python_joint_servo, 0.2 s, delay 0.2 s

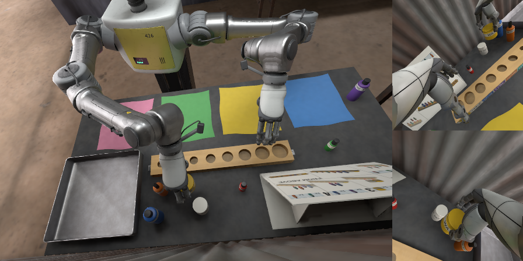R joints 104 4 -69 46 -114 76 -124, 678 247 162, -2 -1 -100, 99 15 -2, 50, tips 13 17 134, 26 83 136, 7 83 135, -11 47 60. L joints -10 88 31 133 80 -79 40, 475 480 196, 0 0 -100, -100 0 0, 104, tips 9 10 133, 25 -112 135, 7 -113 135, -11 -113 131. Torso joints 638. Base. Camera 816 373 759, -47 -16 -86, -12 99 -12
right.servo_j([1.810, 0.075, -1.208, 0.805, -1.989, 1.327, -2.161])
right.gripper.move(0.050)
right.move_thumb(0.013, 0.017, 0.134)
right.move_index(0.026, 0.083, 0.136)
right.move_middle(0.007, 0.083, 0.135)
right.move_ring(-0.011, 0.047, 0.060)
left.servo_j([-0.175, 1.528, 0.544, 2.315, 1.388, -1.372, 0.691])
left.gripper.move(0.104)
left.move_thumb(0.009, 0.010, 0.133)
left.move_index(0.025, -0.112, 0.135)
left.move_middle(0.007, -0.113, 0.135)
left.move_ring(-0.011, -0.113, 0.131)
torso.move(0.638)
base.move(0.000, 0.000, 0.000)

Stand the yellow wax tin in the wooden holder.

right.servo_j([1.812, 0.056, -1.204, 0.771, -1.996, 1.294, -2.181])
right.gripper.move(0.036)
right.move_thumb(0.013, 0.035, 0.131)
right.move_index(0.025, 0.073, 0.134)
right.move_middle(0.007, 0.074, 0.133)
right.move_ring(-0.011, 0.046, 0.060)
